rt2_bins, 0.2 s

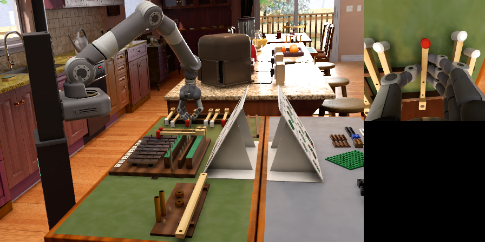R 621 174 45, -5 3 -100, -79 61 6, 10, tips 0 -18 176, 30 15 178, 0 15 178, -30 15 178. Base. Camera -164 -1785 627, 34 90 -27, 93 -37 -6

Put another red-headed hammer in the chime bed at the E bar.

0 128 128 132 128 128 128 255 128 129 128 128 127 128 128 127 128 128 127 128 128 128 128
